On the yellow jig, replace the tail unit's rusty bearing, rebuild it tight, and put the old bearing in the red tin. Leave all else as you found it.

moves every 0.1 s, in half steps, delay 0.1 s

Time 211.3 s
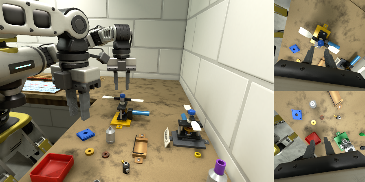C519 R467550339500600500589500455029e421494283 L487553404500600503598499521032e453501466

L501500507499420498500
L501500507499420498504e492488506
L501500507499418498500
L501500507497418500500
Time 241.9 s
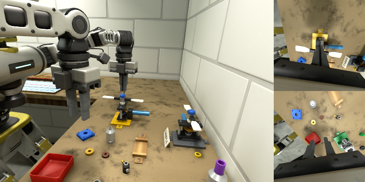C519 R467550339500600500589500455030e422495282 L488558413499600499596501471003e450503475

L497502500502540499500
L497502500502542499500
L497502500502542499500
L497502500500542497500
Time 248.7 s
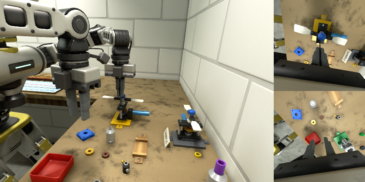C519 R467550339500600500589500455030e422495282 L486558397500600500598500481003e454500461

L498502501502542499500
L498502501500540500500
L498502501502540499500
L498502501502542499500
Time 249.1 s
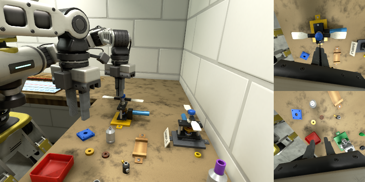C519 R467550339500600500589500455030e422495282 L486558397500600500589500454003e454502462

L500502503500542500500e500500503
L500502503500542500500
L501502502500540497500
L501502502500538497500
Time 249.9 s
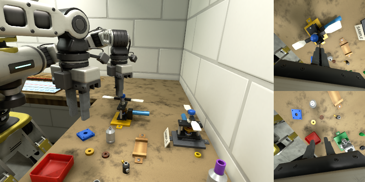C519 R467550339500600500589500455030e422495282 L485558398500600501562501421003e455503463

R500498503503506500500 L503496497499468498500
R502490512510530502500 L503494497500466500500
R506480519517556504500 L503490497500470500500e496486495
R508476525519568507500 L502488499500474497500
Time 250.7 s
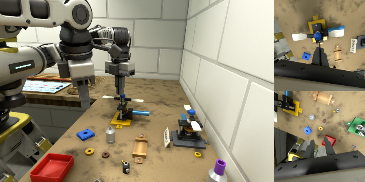C519 R468543347497598522537521410030e420493283 L486555397500600500587500451002e454501461

R508474525519570523500 L498450501500496500500
R508474525520568527500e494490502 L492440499497502500500
R506474526520568530500 L486440496494508500500
R506472526519568531500 L482458491480526496500e488490529
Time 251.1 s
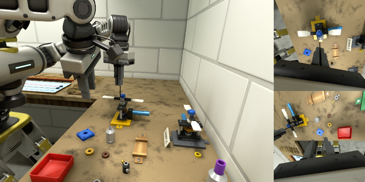C519 R470537352495592538481537409030e419492283 L485544397500600499588499453002e452497462

R507474523517566535500 L479480484467544492500e490510553
R506474526517564538500 L476494481461550488500
R506476526518562540500 L472498479460548484500
R505478525518560543500 L471496478462548480500
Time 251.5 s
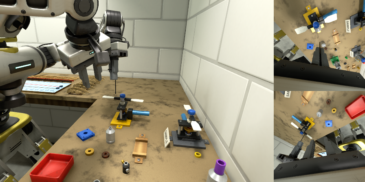C519 R471531358493584553430535437030e419490284 L480540393504596474568478430002e450499471

R505482525518558545497 L468496478462548477500
R504486526516556550497 L469496479461544473500e484542555
R503492529515550548500 L470494481461542470500e482542552
R500512547510532531500 L472494482466538469500e484544543
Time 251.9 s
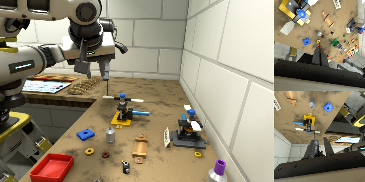C519 R472528364491574567403509478027e419489284 L473539389508583445534446423002e447508484

R498534562505512512500 L476496484470532471500e484540534
R498544559 L487498490482518481500
R496538545500500500500e521496522
R495524522e510494512
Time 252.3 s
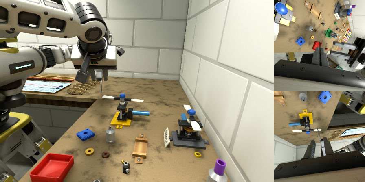C519 R472535376491571570401500487027e423489288 L469538386510571430508429430002e444516492

L500500500
R500500500
hold
R501502502
R499512514
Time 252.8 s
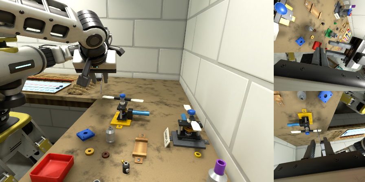C519 R472537378491571570401500488027e425488290 L469538386509571430509429430002e444516492

R498524525
R498528528
R497524524
R496514514502500499500
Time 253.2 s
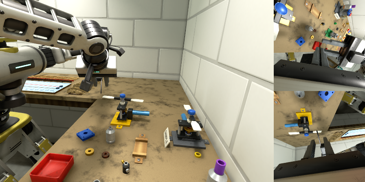C519 R471542383491571570401500487027e427489292 L469538386509571430509429430002e444516492

hold
hold
R502500499500500500473
hold
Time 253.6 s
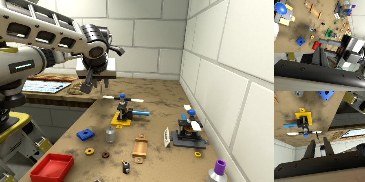C519 R471543384491571570401500487027e428489293 L469538386509571430509429430002e444516492

hold
hold
L500500500500500500528
hold
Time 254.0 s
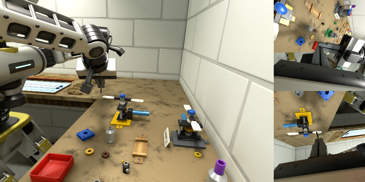C519 R471543384491571570401500487002e428489293 L469538386509571430509429430003e444516492

hold
hold
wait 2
L498480520
L495460541
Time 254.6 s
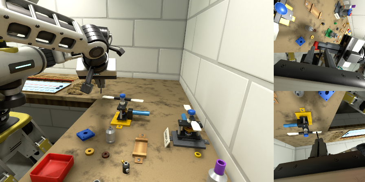C519 R471543384491571570401500487002e428489293 L469538386509571430509429430030e444516492

L494454560502496506500
R503500500499498496500 L494460573506488513500
R512504495493480480500 L495478590515472527500
R521508488489460462500 L494498605521456540503e453484537
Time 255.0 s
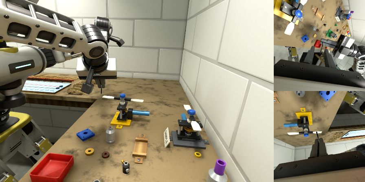C519 R471543384492571569401504485002e428489293 L467528401509574433519433429030e438515499

R525512484487448454500 L497508610523448543500e452486536
R528512484487446454500 L498510612525444542500e456490529
R528514484485444455500 L498510612525442539500
R528512484485442458500 L496510613525440536500
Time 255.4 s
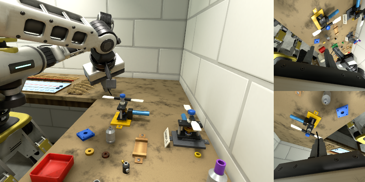C519 R477545380493580559421532447002e432491296 L466530425507586450565458437033e427512506

R528510484486440459500 L498510615526438533500
R528512484486438462500 L498510615527436529503
R527512482485438463500 L498508615529434525500
R527512482484436466500 L498508615529434522500e472500513
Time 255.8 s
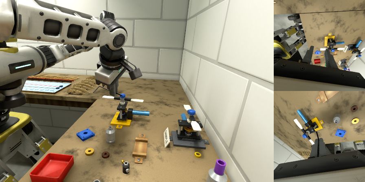C519 R484548377494588546466542416002e436494299 L465531450504595470595487470036e419513511

R528510484484436469500 L498508615530432519500e472502513
R528510484485434470500 L498506612529432515500e475502511
R528512484485432473500 L498506599526440509500e467488510
R527510482484432475500 L499504579522452505500e465474506
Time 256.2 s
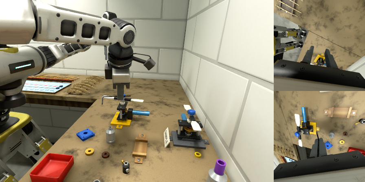C519 R490550373496594533521533408002e440496304 L464533475501600491598501519036e413514514

R525510484483432477500e515502527 L500502547514472501500e479482503
R525512484483432480500
R525514484483430483500 L501502502
R524514485483428486500
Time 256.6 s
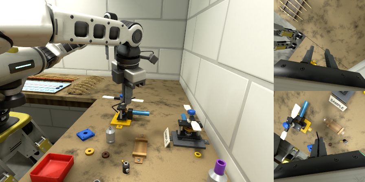C519 R496553369498598519569515430002e444497309 L464533483500600500593500536036e408511515

R520514486482428489500
R518518487482432491500
R521526488485442495500
R521538488487454498500
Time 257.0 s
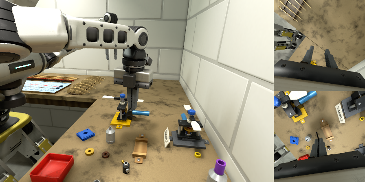C519 R500557366499600505596502474002e447500315 L464533483500600500593500536036e408511515

R518564490493474498500
R513584494e511532501
R506580498
R500560500
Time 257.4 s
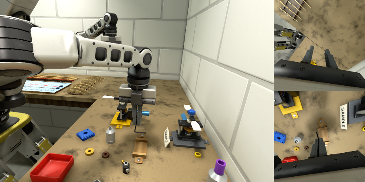C519 R504572364500600500599500490002e450507317 L464533483500600500593500536036e408511515

R500532500
R500510500
hold
hold
R500520500
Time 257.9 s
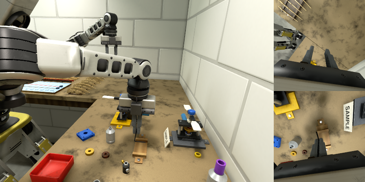C519 R504578364500600500599500489002e451510317 L464533483500600500593500536036e408511515

R500540500
R500542500
R500534500
R500526500
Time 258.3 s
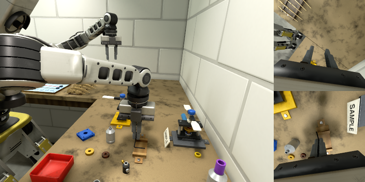C519 R504585364500600500599500489002e452514317 L464533483500600500593500536036e408511515

R500520500500500500520
R500510500
hold
hold
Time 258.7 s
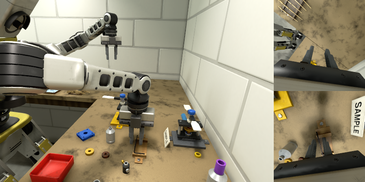C519 R504589364500600500599500489022e452516317 L464533483500600500593500536036e408511515

hold
hold
R500476500
R500452500
R498432501
